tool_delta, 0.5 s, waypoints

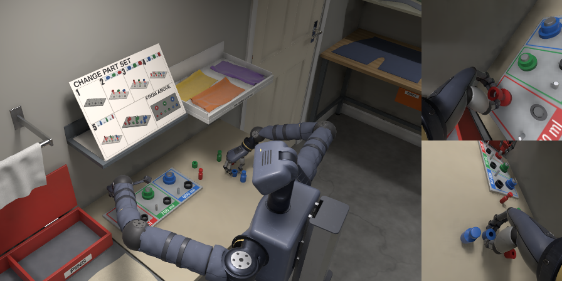R 171 1409 1564, 0 100 0, -97 0 -26, 21, tips 14 26 124, 24 62 126, 5 63 125, -10 43 56, -22 42 51. L -308 1354 1298, 0 100 0, 42 0 -91, 28, tips 15 -24 124, 24 -66 125, 7 -66 125, -10 -43 56, -22 -42 51. Base. Camera 1431, 3 62 79, 100 -4 0

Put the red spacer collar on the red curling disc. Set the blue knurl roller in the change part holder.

R500500500500500500485t503524493i497486495m500491496r500500501l501499501 L499501508500500500485t502478494i498509497m499512495r500500500l500500500 B500500500
